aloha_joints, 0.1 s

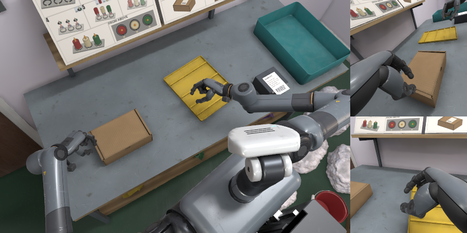R joints -35 82 -10 128 -26 -11 135, 446 -256 162, 28 58 -77, 96 -24 17, 13, tips 17 26 123, 25 67 125, 6 44 75, -13 40 67. L joints 21 59 -20 104 99 -64 -26, 539 214 157, -16 -31 -94, -60 79 -15, 5, tips 17 -31 123, 25 -61 124, 6 -44 74, -13 -41 66. Torso joints 657. Base. Camera 59 226 1189, 32 -30 -90, -64 -76 3
[0.359, 1.037, -0.348, 1.807, 1.733, -1.115, -0.451, 0.05, 0.017, -0.031, 0.123, 0.025, -0.061, 0.124, 0.006, -0.044, 0.074, -0.013, -0.041, 0.066, -0.615, 1.427, -0.167, 2.230, -0.450, -0.187, 2.356, 0.14, 0.017, 0.026, 0.123, 0.025, 0.067, 0.125, 0.006, 0.044, 0.075, -0.013, 0.040, 0.067, 0.657, 0.000, 0.000, 0.000]

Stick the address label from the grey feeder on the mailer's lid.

[0.458, 0.985, -0.400, 1.725, 1.730, -1.198, -0.598, 0.05, 0.016, -0.029, 0.124, 0.025, -0.064, 0.125, 0.006, -0.044, 0.075, -0.013, -0.040, 0.067, -0.871, 1.213, 0.063, 2.205, -0.526, -0.040, 2.273, 0.14, 0.017, 0.026, 0.123, 0.025, 0.067, 0.125, 0.006, 0.044, 0.075, -0.013, 0.040, 0.066, 0.656, 0.000, 0.000, 0.000]
